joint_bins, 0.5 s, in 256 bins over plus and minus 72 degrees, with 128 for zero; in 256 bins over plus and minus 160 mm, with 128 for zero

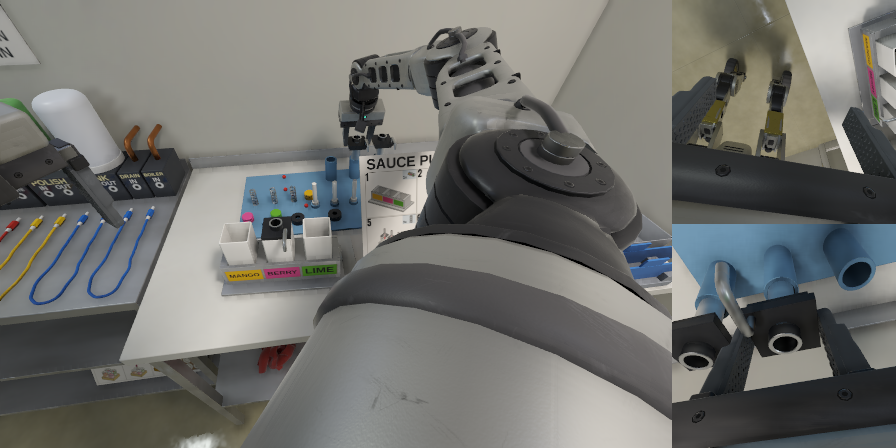R joints 95 77 -121 45 -77 55 -160, 386 -736 138, 19 -25 -95, 80 60 0, 55. L joints 117 -1 -99 80 -62 86 -102, 396 -78 335, 0 0 -100, 0 -100 0, 110. Torso joints 467. Base. Head -61 46. Camera 80 -70 541, 34 -61 -72, -87 -49 0

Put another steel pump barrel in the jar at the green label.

149 134 135 135 108 149 131 105 128 128 128 128 128 128 128 255 128 128 128 128 128 128
